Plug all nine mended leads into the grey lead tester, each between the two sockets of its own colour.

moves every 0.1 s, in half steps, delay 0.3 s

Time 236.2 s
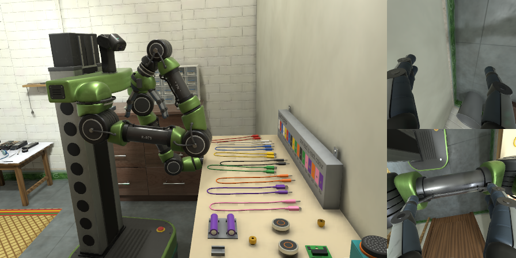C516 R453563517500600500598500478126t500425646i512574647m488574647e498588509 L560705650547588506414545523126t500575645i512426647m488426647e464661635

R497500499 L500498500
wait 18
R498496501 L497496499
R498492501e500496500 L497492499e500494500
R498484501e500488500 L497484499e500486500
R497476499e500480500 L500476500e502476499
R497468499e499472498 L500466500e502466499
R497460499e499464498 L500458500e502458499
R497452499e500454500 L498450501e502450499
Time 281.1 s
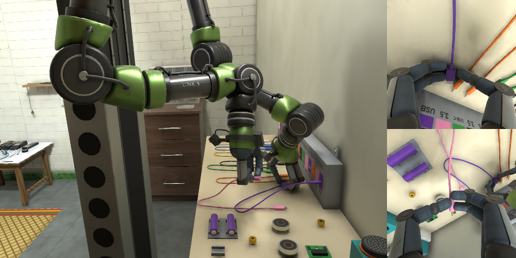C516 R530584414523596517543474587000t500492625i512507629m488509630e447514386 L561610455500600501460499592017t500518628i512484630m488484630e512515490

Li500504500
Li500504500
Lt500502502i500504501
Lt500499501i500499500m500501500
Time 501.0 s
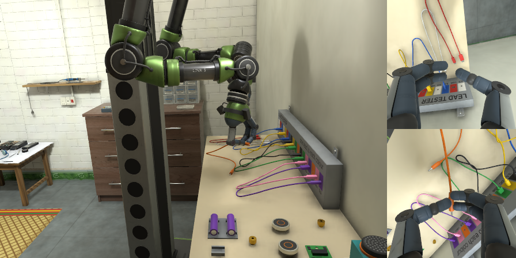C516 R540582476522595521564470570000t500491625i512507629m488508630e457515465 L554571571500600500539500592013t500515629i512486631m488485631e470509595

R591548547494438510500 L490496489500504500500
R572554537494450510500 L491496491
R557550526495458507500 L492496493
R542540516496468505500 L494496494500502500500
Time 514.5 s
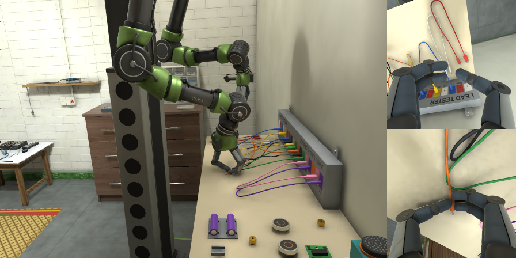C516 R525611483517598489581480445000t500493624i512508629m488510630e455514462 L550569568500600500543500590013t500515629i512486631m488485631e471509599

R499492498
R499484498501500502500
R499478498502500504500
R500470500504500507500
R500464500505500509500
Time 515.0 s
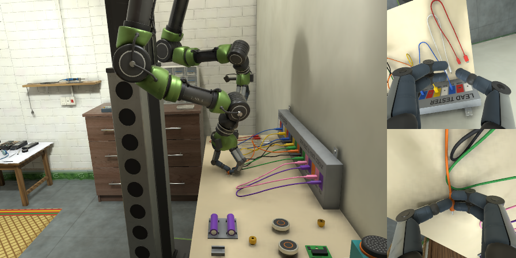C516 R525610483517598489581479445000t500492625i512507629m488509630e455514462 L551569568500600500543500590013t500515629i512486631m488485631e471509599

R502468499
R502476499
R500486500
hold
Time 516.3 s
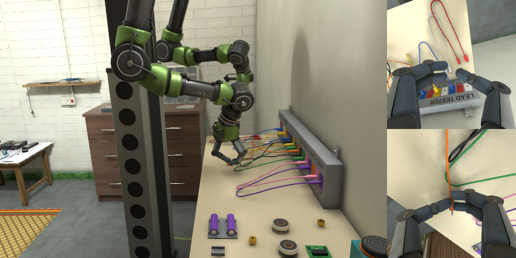C516 R526602483514599491584483449000t500492625i512507630m488509630e454514463 L551569568500600500543500590013t500515629i512486631m488485631e471509599

R532420449495422482500
R537420442495414482500
R546436437499408485500
R551456434499404489500
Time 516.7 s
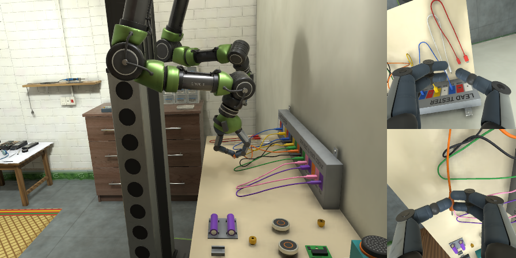C516 R530592477524597495594476476000t500492625i512507630m488509630e451513464 L551569568500600500543500590013t500515629i512486631m488485631e471509599

R557476432500400496500
R563488431500400500500
R566496429498400505500
R572502430496400509500
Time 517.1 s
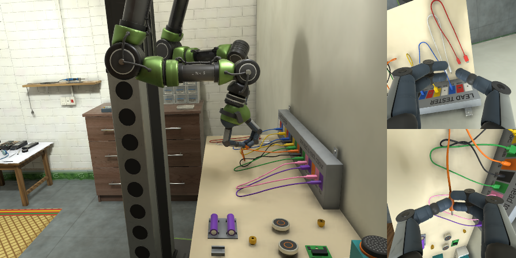C516 R537583468531595509592468522000t500492625i512507630m488509630e450512468 L550569568500600500543500590013t500515629i512486631m488485631e471509599

R573514432494400510500
R571528438492404511500
R566542445492412511500
R557550454490420512500
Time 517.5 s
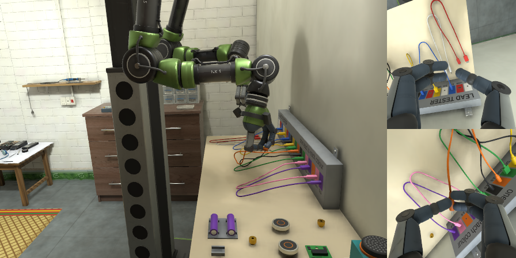C516 R548582458520595523568469567000t500492625i512507630m488509630e462516472 L551569568500600500543500590013t500515629i512486631m488485631e471509599

R549550465491432509500
R541544474492444506500
R531534481493458504500
R523526488494470501500
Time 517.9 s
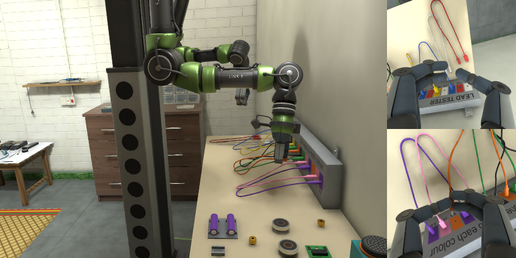C516 R558589450503597525531475592000t500492625i512507630m488509630e477518470 L551569568500600500543500590013t500515629i512486631m488485631e471509599

R517518493497482499500
R514512497
R511508499
R507506501
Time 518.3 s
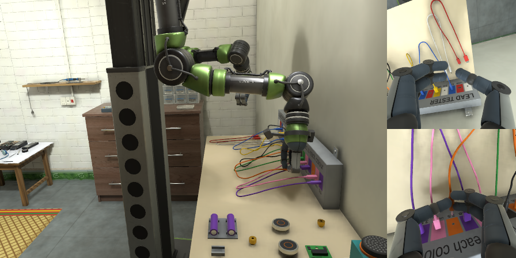C516 R563594447495598521510479597000t500492625i512507630m488509630e484518468 L551569568500600500543500590013t500515629i512486631m488485631e471509599

R504502500
hold
R500500500
R500500500
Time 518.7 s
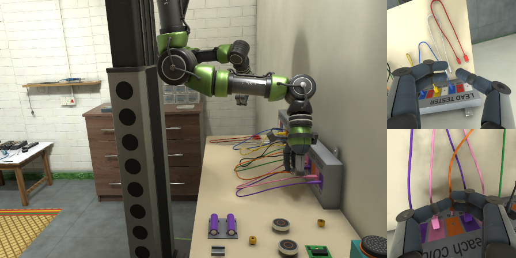C516 R565596446495598521507479598000t500492625i512507630m488509630e486518468 L551569568500600500543500590013t500515629i512486631m488485631e471509599

hold
hold
hold
hold
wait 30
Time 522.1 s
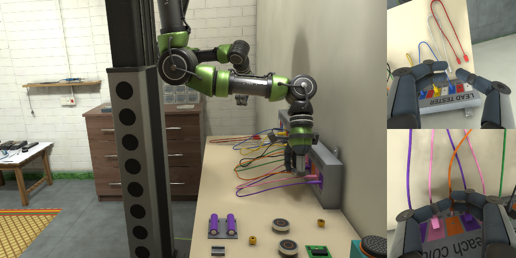C516 R565596446495598521507479598000t500492626i512507630m488509630e487518468 L551569568500600500543500590013t500515629i512486631m488485631e471509599

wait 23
R506498499500498500500
R514498497
R521498498503498501500
R523500497
R523500497
R519500497
R517498498
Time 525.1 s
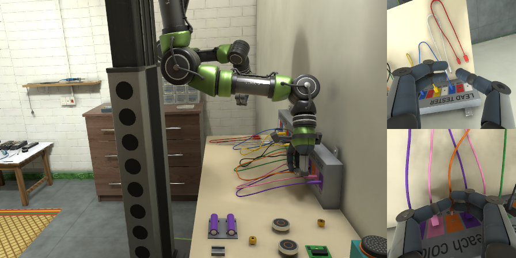C516 R567596446494597522506479597000t500492626i512507630m488509630e489518467 L551569568500600500543500590013t500515629i512486631m488485631e471509599

R512498498
R509498500
hold
hold
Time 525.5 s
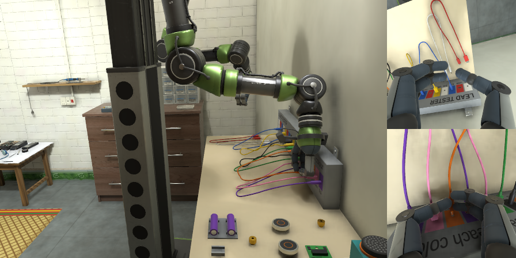C516 R571596446494597522506478597000t500492626i512507630m488509630e493518466 L551569568500600500543500590013t500515629i512486631m488485631e471509599

hold
R506498499
R511498499497498499500
R517498498
R523498497496498500500
R528498497
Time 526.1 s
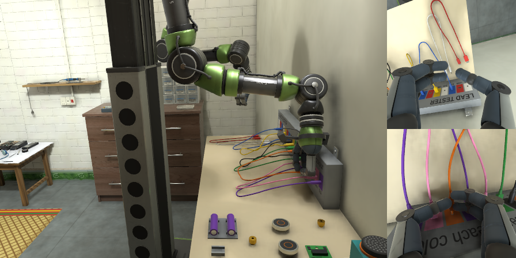C516 R571596446494597522507478597000t500492626i512507630m488509630e494517466 L551569568500600500543500590013t500515629i512486631m488485631e471509599

R531496495497500499500
R534496496
R537496494
hold
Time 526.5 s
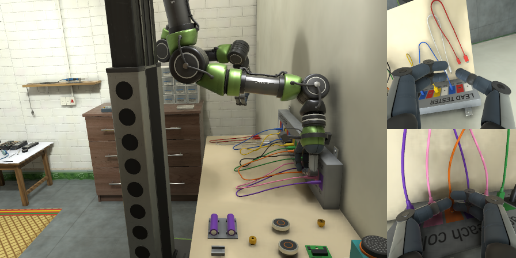C516 R573596445493598520506480598000t500492626i512507630m488509630e496517466 L550569568500600500543500590013t500515629i512486631m488485631e471509599

R534496496
R533496498498502501500
R531498499
R527498499
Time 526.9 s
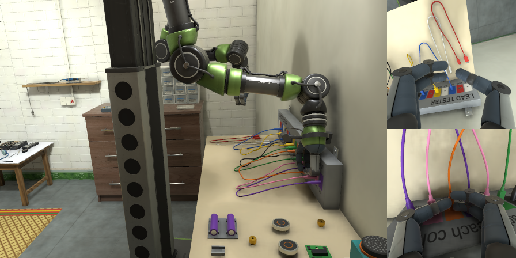C516 R574596445494598520504480598000t500492626i512507630m488509630e496517466 L550569568500600500543500590013t500515629i512486631m488485631e471509599

R522498499
hold
hold
hold
